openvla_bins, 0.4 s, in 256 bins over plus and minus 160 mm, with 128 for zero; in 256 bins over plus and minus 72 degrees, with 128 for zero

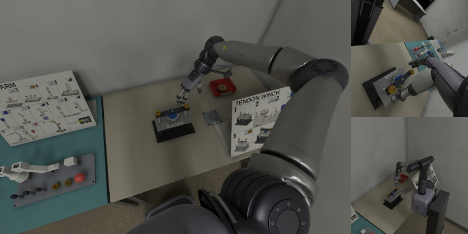R 60 -80 622, 0 54 84, -81 50 -31, 81, tips 13 -11 103, 20 88 105, 5 89 105, -8 34 55. Base. Head -24 57. Camera 743, 0 -54 -84

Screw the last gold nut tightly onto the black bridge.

129 128 121 128 123 120 255 128 128 128 128 128 128 128 128 128 128 128 128 128 128 128 128 128
